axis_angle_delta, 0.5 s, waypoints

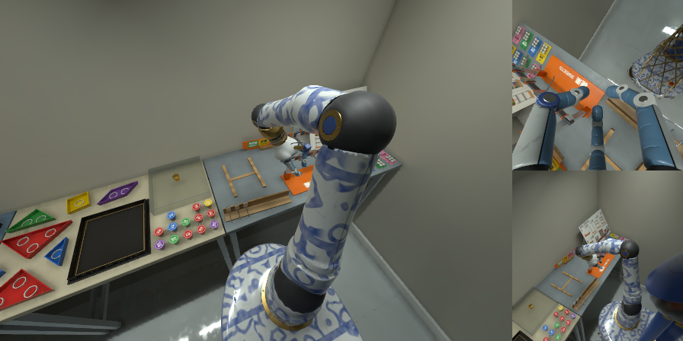R 392 -204 227, -26 -48 -84, -10 87 -48, 30, tips 0 -23 146, 20 12 147, -20 11 146. Base. Head -22 48. Camera 13 121 738, 62 -25 -74, -38 -93 0

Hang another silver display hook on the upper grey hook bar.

position: 2.5 15.7 -10.9; rotation: -0.26 -0.96 0.00 11.0; gripper: 3.0; thumb: 0.0 0.0 -0.1; index: 0.0 0.0 0.0; middle: 0.0 0.0 0.0
base: 0.0 0.0 0.0
